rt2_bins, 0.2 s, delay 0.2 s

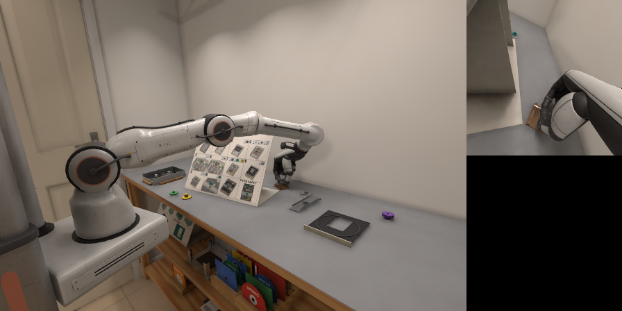R 756 -237 16, -10 12 -99, 61 79 4, 0, tips 25 57 155, 27 75 157, 9 61 95, -14 57 84, -30 57 76. Base. Camera -239 -644 419, 81 54 -23, 54 -84 -7

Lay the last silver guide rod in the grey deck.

0 126 124 135 128 128 127 255 128 128 128 128 128 128 128 130 128 128 129 127 127 129 126 128 128 128
